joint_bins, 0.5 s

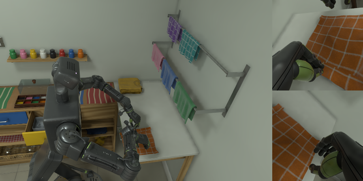R joints 72 29 -99 108 28 -74 88, 487 -53 251, 5 0 -100, 100 7 5, 29, tips 15 24 125, 21 69 125, 4 69 125, -13 69 121, -28 72 109. L joints 54 47 -75 101 56 -48 16, 482 142 220, -5 0 -100, -76 64 3, 0, tips 14 -40 125, 22 -49 125, 4 -50 125, -13 -51 122, -28 -53 110. Torso joints 472. Base. Camera 131 -857 1383, 25 76 -60, 96 -25 10

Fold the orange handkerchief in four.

124 125 123 119 124 136 130 76 128 129 128 128 128 128 128 128 128 128 128 128 128 128 128 140 121 119 110 182 125 40 0 128 128 128 128 128 128 128 128 128 128 128 128 128 128 128 127 128 128 128
